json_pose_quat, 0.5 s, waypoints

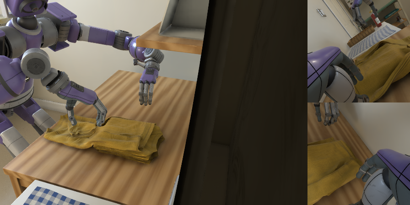R 512 -208 163, 0 0 -100, 80 60 0, 56, tips 15 11 125, 21 82 125, 4 83 125, -12 83 122. L 566 95 92, 10 -37 -92, -25 89 -38, 29, tips 15 -25 124, 21 -69 125, 4 -69 126, -13 -70 121. Base. Camera 942 -727 592, -33 81 -49, 92 39 3
{"right": {"position": [0.512, -0.208, 0.163], "rotation": [0.001, 0.445, 0.896, 0.001], "gripper": 0.056, "thumb": [0.015, 0.011, 0.125], "index": [0.021, 0.082, 0.125], "middle": [0.004, 0.083, 0.125], "ring": [-0.012, 0.083, 0.122]}, "left": {"position": [0.566, 0.095, 0.092], "rotation": [0.027, -0.134, 0.971, -0.194], "gripper": 0.029, "thumb": [0.015, -0.025, 0.124], "index": [0.021, -0.069, 0.125], "middle": [0.004, -0.069, 0.126], "ring": [-0.013, -0.070, 0.121]}, "base": [0.000, 0.000, 0.000]}

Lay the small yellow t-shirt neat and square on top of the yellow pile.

{"right": {"rotation": [0.001, 0.446, 0.895, 0.000], "gripper": 0.057, "index": [0.021, 0.083, 0.125], "middle": [0.004, 0.084, 0.125], "ring": [-0.012, 0.084, 0.122]}, "left": {"position": [0.549, 0.054, 0.042], "rotation": [0.060, -0.188, 0.934, -0.299], "gripper": 0.030, "thumb": [0.015, -0.024, 0.124]}}
